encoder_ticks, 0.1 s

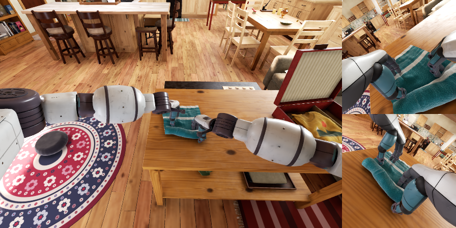R joints 74 52 -77 112 28 -53 62, 686 -147 805, 6 9 -99, 97 21 8, 63, tips 21 17 154, 30 100 155, 6 100 155. L joints 98 30 -101 94 39 -51 74, 781 -22 822, 1 -9 -100, -97 23 -3, 56, tips 21 -20 153, 30 -96 155, 6 -96 155. Torso joints 482. Base. Head 0 45. Camera 196 0 1448, 71 0 -71, 0 -100 0
2888,2643,1174,3324,2366,1440,2748,63,21,17,154,30,100,155,6,100,155,3166,2387,902,3115,2490,1467,2885,56,21,-20,153,30,-96,155,6,-96,155,482,0,0,2048,2047,2560

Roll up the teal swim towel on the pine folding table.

2885,2645,1175,3329,2360,1439,2752,57,21,22,154,30,96,155,6,96,155,3166,2387,902,3115,2490,1467,2885,55,21,-20,153,30,-96,155,6,-96,155,482,0,0,2048,2047,2560
